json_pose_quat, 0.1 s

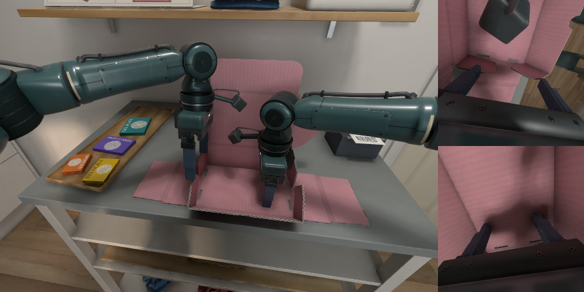R 477 -54 835, 0 0 -100, 100 0 0, 80. L 465 110 916, -18 1 -98, -98 2 18, 109. Base. Head 8 36. Camera 113 12 1216, 80 11 -59, 14 -99 0
{"right": {"position": [0.477, -0.054, 0.835], "rotation": [0.002, 0.707, 0.707, -0.001], "gripper": 0.080}, "left": {"position": [0.465, 0.110, 0.916], "rotation": [0.059, 0.697, -0.712, -0.067], "gripper": 0.109}, "base": [0.000, 0.000, 0.000], "head": [0.139, 0.629]}

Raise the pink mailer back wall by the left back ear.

{"right": {"position": [0.478, -0.054, 0.821], "rotation": [0.004, 0.712, 0.702, -0.003]}, "left": {"position": [0.463, 0.111, 0.904], "rotation": [0.056, 0.697, -0.712, -0.065], "gripper": 0.110}}
